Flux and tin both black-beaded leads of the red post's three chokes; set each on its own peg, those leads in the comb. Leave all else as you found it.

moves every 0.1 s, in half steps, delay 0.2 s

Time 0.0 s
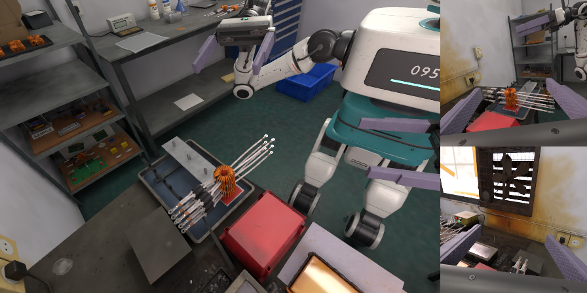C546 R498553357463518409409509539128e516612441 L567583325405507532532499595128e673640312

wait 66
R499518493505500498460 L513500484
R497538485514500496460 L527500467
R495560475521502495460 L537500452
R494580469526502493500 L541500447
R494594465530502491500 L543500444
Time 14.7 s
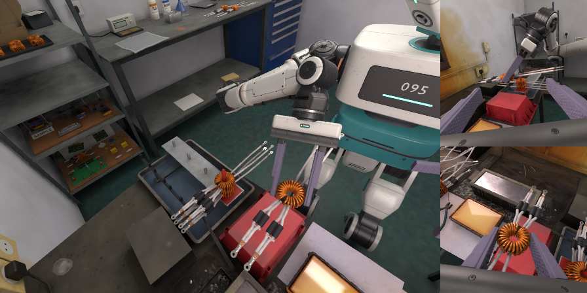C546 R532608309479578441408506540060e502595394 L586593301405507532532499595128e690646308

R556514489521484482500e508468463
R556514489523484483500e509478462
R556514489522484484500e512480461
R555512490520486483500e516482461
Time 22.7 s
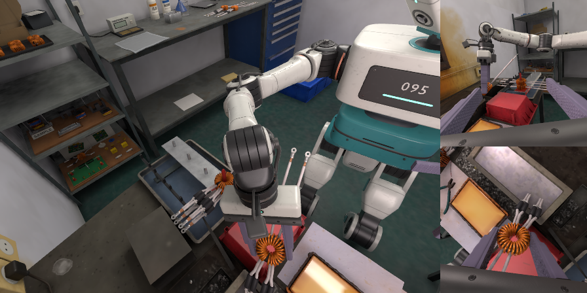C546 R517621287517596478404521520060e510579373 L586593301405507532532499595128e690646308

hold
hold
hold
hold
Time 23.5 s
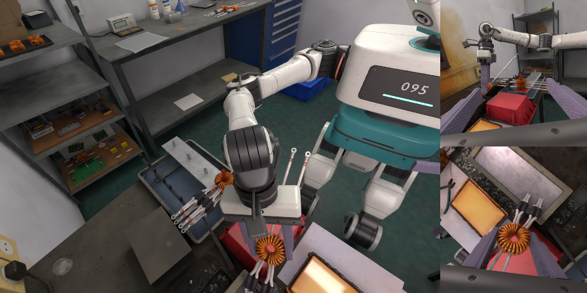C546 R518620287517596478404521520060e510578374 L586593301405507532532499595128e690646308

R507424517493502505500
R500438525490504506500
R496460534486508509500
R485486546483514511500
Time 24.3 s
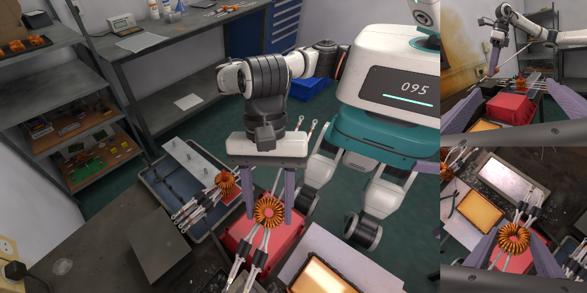C546 R515604301500591458405513528060e500577398 L586593301405507532532499595128e690646308

R471510577479518518500
R462508581480516517500
R450508587484514514500
R438504587488508510500
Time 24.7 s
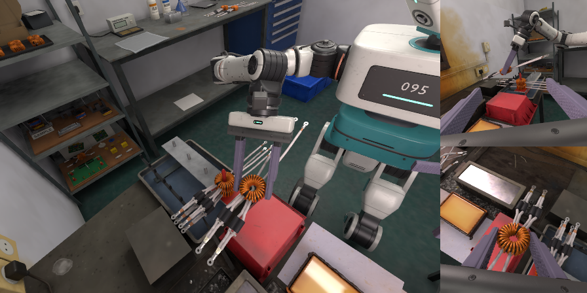C546 R508606318480580444409506541060e498582425 L586593301405507532532499595128e690646308

R433502584494504508500
R431502583494502506500
R429502583497502505500
R428498582497502505500
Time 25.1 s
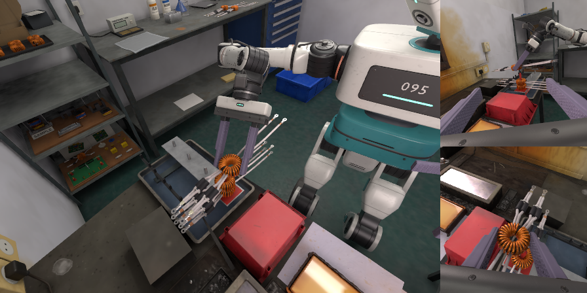C546 R492608338471573438411504545060e507579453 L586593301405507532532499595128e690646308

R428498580497502505500e557480573
R428500582497502505500e554488560
R428502582495502504500e553486550
R428506580495500504500e545490539
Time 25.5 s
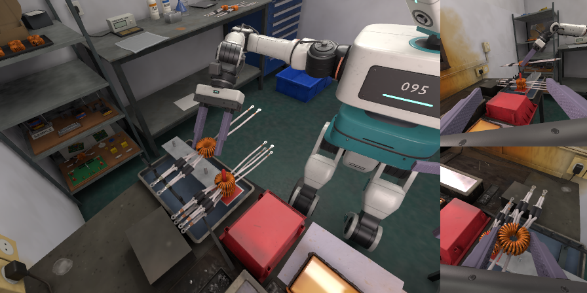C546 R477608354469570436411502546060e519575469 L586593301405507532532499595128e690646308

R431510579497500505500e538494531
R432522577
R437536573500502504500
R440548566
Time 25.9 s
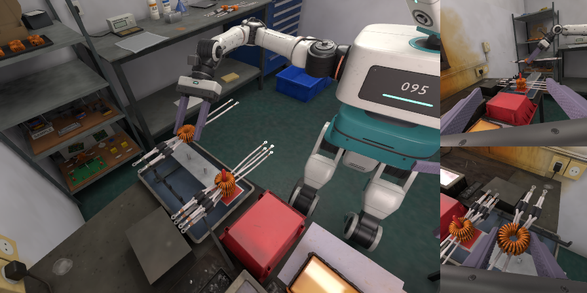C546 R459611373467567434411501546060e527573477 L586593301405507532532499595128e690646308

R448556561499500502500
R458558550
R466554539
R477540526
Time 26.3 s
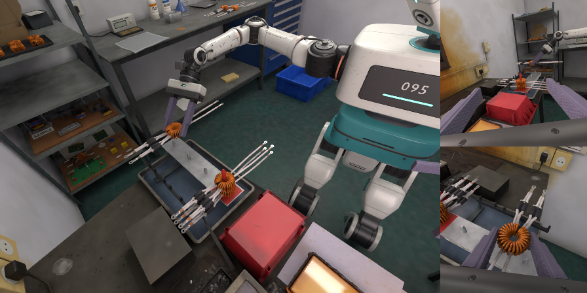C546 R448622385466566433411501546060e529574478 L586593301405507532532499595128e690646308

R483526518
R493512510
hold
R500498500
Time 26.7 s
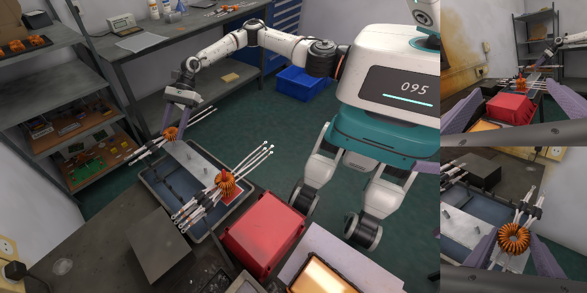C546 R443630390466566434411500546060e528575477 L586593301405507532532499595128e690646308

hold
hold
hold
R503512499
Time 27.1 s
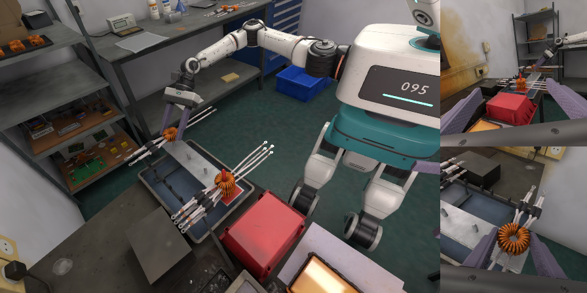C546 R443630390466566434411500546060e528575477 L586593301405507532532499595128e690646308

R503528499
R503536499
R500534500499500502500
R500528500
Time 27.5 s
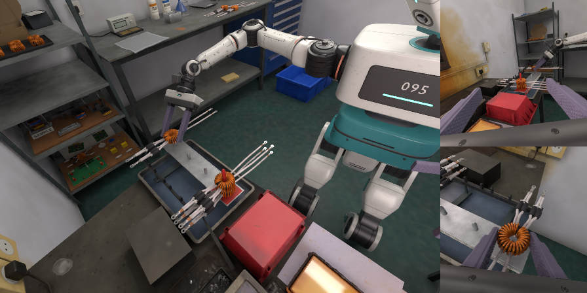C546 R443634390466566434411500546060e527576477 L586593301405507532532499595128e690646308

R502522501
R502512501
R502506501500500500519
hold
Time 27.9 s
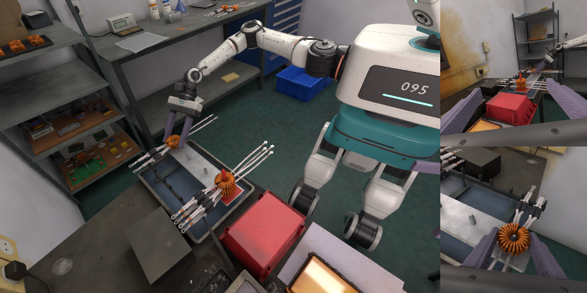C546 R443640390465566433411499546060e527576476 L586593301405507532532499595128e690646308

hold
hold
hold
hold
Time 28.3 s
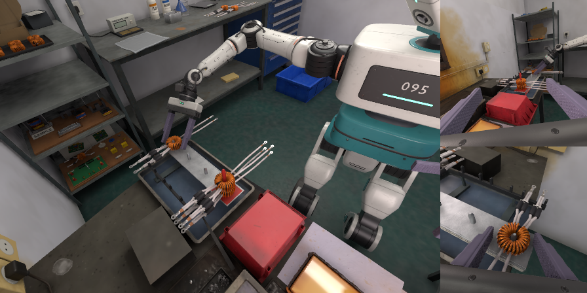C546 R444640390465566433411500546079e527576477 L586593301405507532532499595128e690646308

R501476503e508506506
R505452503e513500509
R515436497
R529434484501500498505
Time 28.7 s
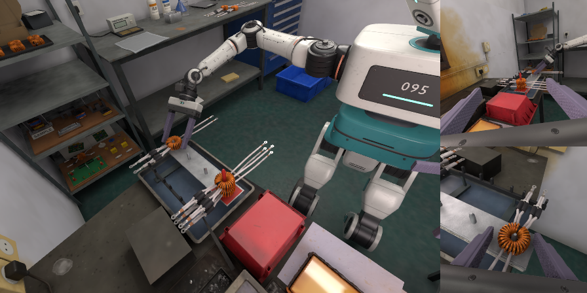C546 R444635390465566433411499546079e528577478 L586593301405507532532499595128e690646308

R543446462
R556460441498498499500
R564466430497498501500
R569466425e500490500
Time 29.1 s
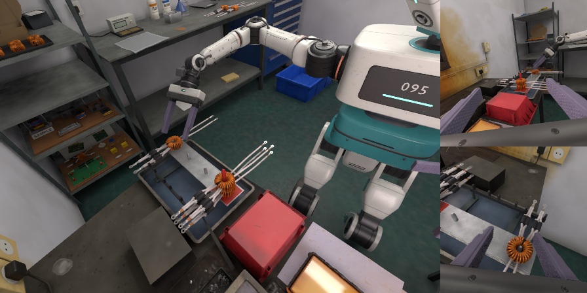C546 R453623383466566433411500546084e531573479 L586593301405507532532499595128e690646308

R571466425e490496493
R570466424e481500488
R570468424e472504481
R570472424498500499500e463508471
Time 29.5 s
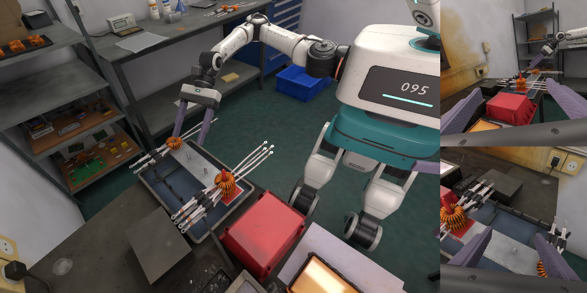C546 R467617369465565433411499546084e529571478 L586593301405507532532499595128e690646307

R571480422e455512465
R570488424e447520454
R561496431
R551502441
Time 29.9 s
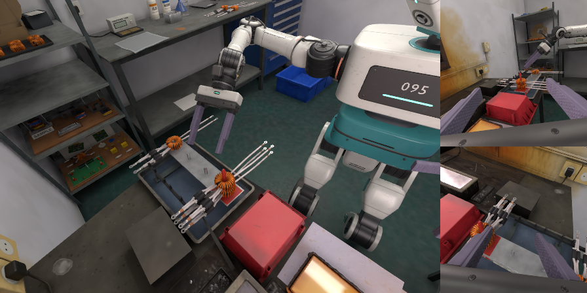C546 R485611350465565433411500546084e519574470 L586593301405507532532499595128e690646308

R539506457
R526504473
R514502487
hold
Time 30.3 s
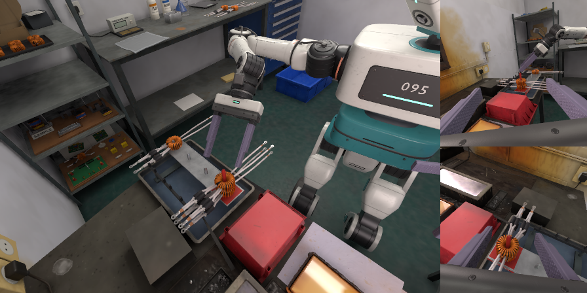C546 R494612341465565433411500546084e511578460 L586593301405507532532499595128e690646308

hold
hold
hold
R496520498
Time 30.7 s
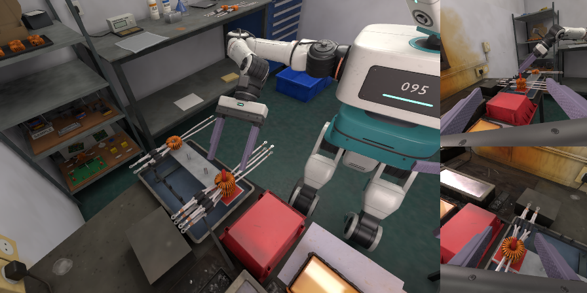C546 R495612340465565432411500546084e511578460 L586593301405507532532499595128e690646308

R494540494
R490556493
R489564492
R492562494
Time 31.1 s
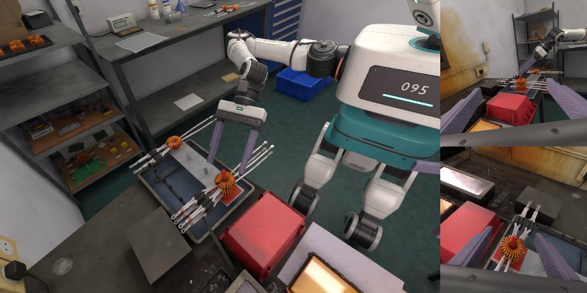C546 R493619339465565432411500546084e511579459 L586593301405507532532499595128e690646308

R496552495
R497538496
R497526496
R498514499
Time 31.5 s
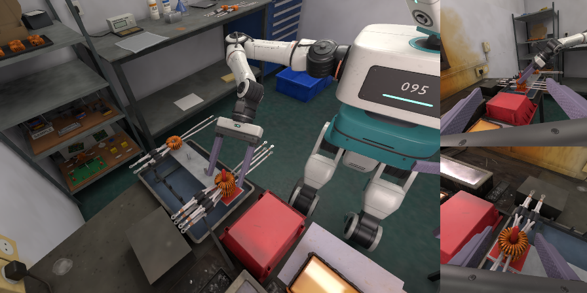C546 R492630338465565432411500546084e510580458 L586593301405507532532499595128e690646308

hold
hold
R500500500500500500460
R500500500500500500460
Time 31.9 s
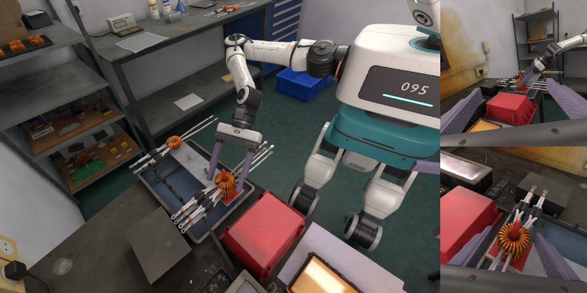C546 R492633337465565432411500546084e510581457 L586593301405507532532499595128e690646308

R500500500500500500460
hold
R500500500500500500460
R500500500500500500490
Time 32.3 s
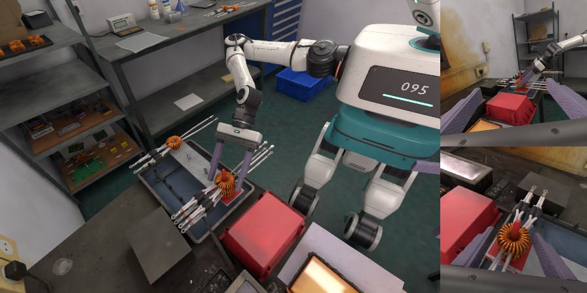C546 R492633337465565432411500546060e510581457 L586593301405507532532499595128e690646308

R500500500500500500490
R500500500500500500490
hold
hold
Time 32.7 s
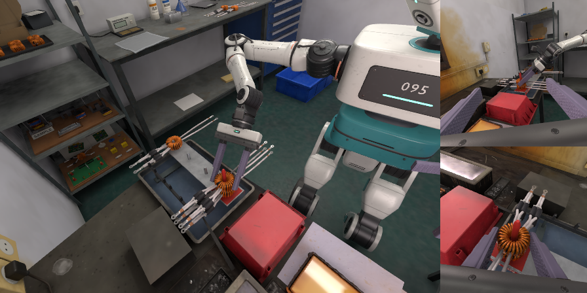C546 R492633337465565432411500546060e510581457 L586593301405507532532499595128e690646308

hold
hold
hold
R500476500
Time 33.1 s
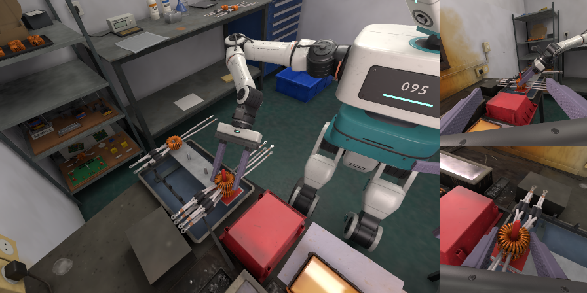C546 R492633337465565432411500546060e510581457 L586593301405507532532499595128e690646308

R500448500
R500424500
R500414500
R504414497
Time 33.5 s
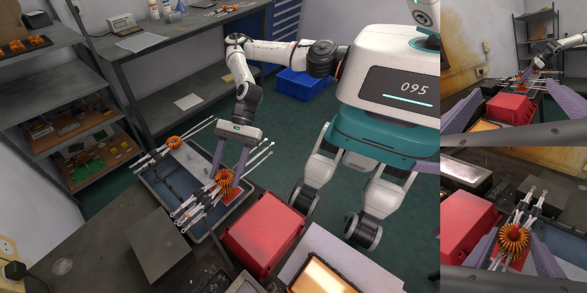C546 R492623337466565433411500546060e510580458 L586593301405507532532499595128e690646308

R509424491
R525446479500500500500
R542468463502498496500
R561486449505498496500e458512417
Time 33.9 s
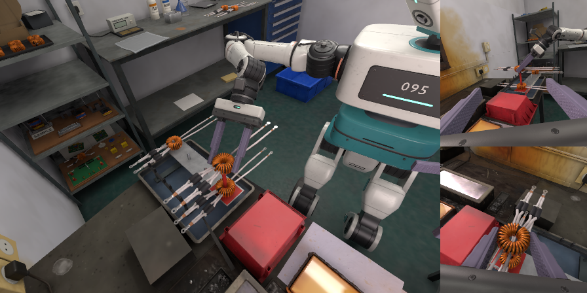C546 R493608336465565433411500546060e507580453 L586593301405507532532499595128e690646308

R577498439506498494500
R585502434506496494500
R585504434504496493500
R576502438504496493500
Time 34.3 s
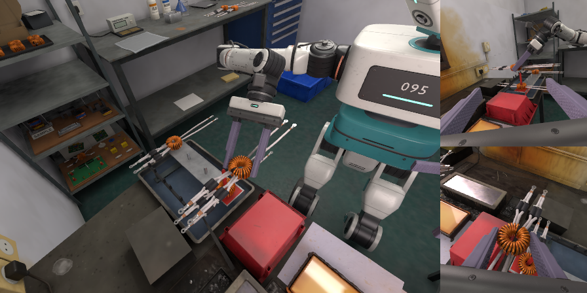C546 R508606325469570435411502545060e499583430 L586593301405507532532499595128e690646308

R566502447503496495500
R553500460502498496500e502490427
R537500472502498496500e503490447 Le499502502
R519498485
